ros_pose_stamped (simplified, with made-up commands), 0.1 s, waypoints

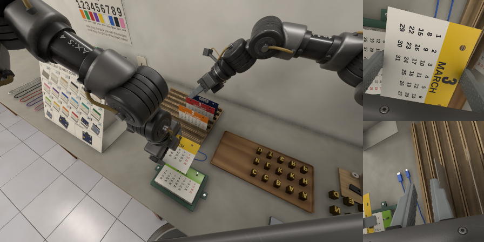R 580 -106 204, 18 59 -79, 75 -60 -29, 20. L 394 0 137, 24 -18 -95, 76 -57 30, 104. Base. Head -6 50. Camera 127 -8 584, 64 -7 -76, -11 -99 0
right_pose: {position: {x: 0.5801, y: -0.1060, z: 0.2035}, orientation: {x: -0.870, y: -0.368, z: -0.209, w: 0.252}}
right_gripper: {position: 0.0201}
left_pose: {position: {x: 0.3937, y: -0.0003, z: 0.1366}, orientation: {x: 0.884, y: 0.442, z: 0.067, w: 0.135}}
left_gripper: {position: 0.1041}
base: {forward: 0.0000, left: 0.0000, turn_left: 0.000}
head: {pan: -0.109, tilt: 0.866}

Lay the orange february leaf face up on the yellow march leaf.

right_pose: {position: {x: 0.5701, y: -0.1049, z: 0.1835}, orientation: {x: -0.866, y: -0.398, z: -0.259, w: 0.156}}
left_pose: {position: {x: 0.3142, y: 0.0084, z: 0.1166}, orientation: {x: 0.891, y: 0.453, z: 0.017, w: 0.031}}
left_gripper: {position: 0.0981}
base: {forward: -0.0001, left: 0.0000, turn_left: 0.000}
head: {pan: -0.111, tilt: 0.866}
